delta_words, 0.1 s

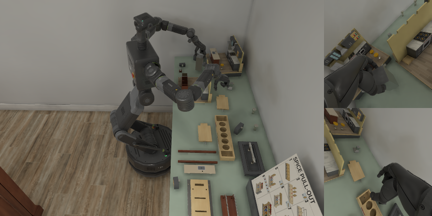R 360 1053 1280, 0 100 0, 88 0 47, 34, tips 15 13 124, 15 80 125, 6 44 74, -10 40 66, -22 39 60. L 298 1163 1850, -3 100 -8, -94 0 33, 34, tips 15 -12 124, 16 -78 125, 6 -44 65, -9 -41 58, -21 -40 53. Base. Camera 2124, -2 69 72, 100 3 0

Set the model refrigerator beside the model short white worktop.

R right 0 tipaway 0t500499500i500500500m500500499r500500500l500500500 L up 39 near 21 ccw 15 close 15t502479497i502519496m500500498r499499499l500500499 B500500500
